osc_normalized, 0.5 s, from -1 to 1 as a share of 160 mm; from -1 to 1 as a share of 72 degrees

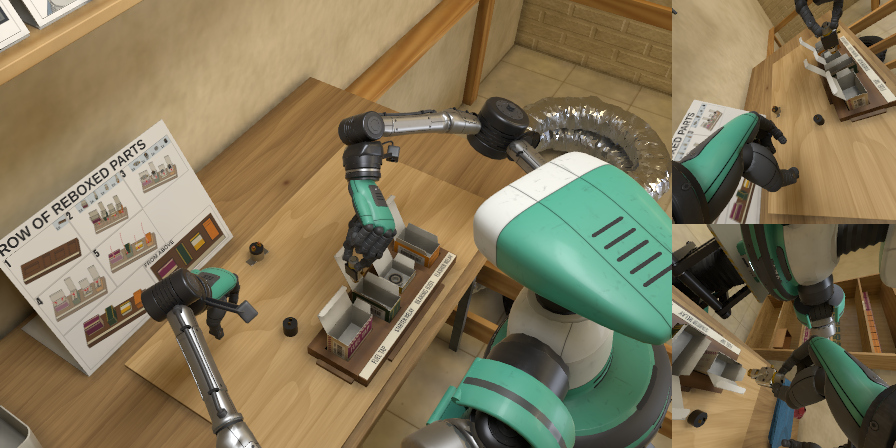R 395 48 1097, 16 58 -80, -97 25 -1, 5, tips 16 32 124, 16 59 125, 6 45 63, -10 43 56, -22 42 51. L 527 241 1050, 1 0 -100, -31 95 -1, 26, tips 15 -18 125, 15 -75 126, 6 -44 74, -10 -40 66, -22 -39 60. Base. Camera 1 706 2009, 37 -57 -73, -83 -55 0

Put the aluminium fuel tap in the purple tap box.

[-0.052, -0.012, -0.383, 0.020, -0.001, 0.152, 1.00, 0.000, 0.000, 0.000, 0.000, 0.000, 0.000, 0.000, 0.000, 0.000, 0.000, 0.000, 0.000, 0.000, 0.000, 0.000, 0.000, 0.000, 0.000, 0.000, 0.000, 0.000, 0.45, 0.000, 0.000, 0.000, 0.000, 0.000, 0.000, 0.000, 0.000, 0.000, 0.000, 0.000, 0.000, 0.000, 0.000, 0.000, 0.000, 0.000, 0.000]
